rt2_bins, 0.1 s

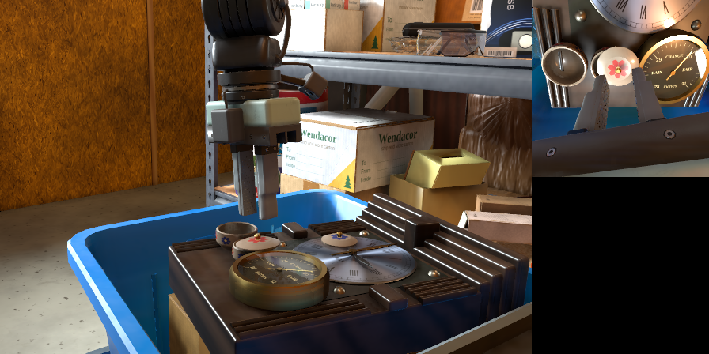R 731 131 690, 0 -12 -99, 0 -99 12, 26. Camera 330 -342 877, 64 73 -24, 76 -65 2

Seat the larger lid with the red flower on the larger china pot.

0 128 128 122 128 128 128 195
